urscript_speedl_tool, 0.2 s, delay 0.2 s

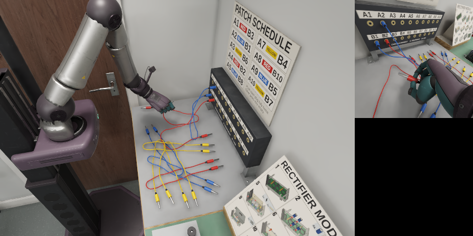R -55 713 825, 28 89 35, 79 0 -62, 1, tips 18 35 106, 19 57 107, 7 45 62, -10 43 56, -22 42 51. Base. Camera 836, -1 69 73, 100 1 0

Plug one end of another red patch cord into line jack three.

speedl(in_tool([0.054, 0.074, 0.008, -0.24, 0.13, 0.98]), a=5)
rq_move(255)
set_thumb([0.000, -0.015, 0.005])
set_index([-0.005, 0.010, 0.006])
set_middle([0.000, 0.000, 0.000])
set_ring([0.000, 0.000, 0.000])
set_little([0.000, 0.000, 0.000])
set_base([0.000, 0.000, 0.00])
